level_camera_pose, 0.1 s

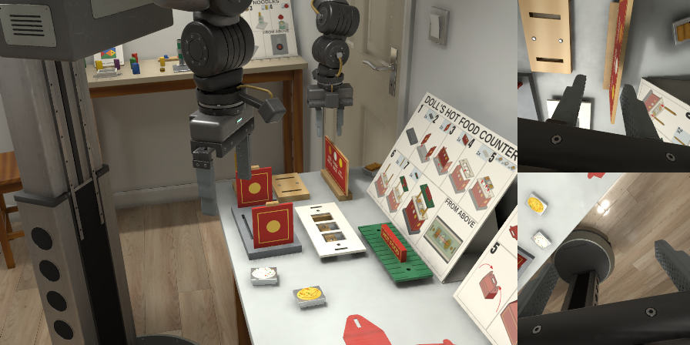R -60 362 733, 0 100 0, -38 0 -93, 110. L 162 524 1374, 0 100 0, 100 0 4, 40. Base. Camera 691, -2 42 91, 100 4 0
R485590433500600500462500407110 L541631594500600500600500504040 B500500500

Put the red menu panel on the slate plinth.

L542634594500600500599499517040
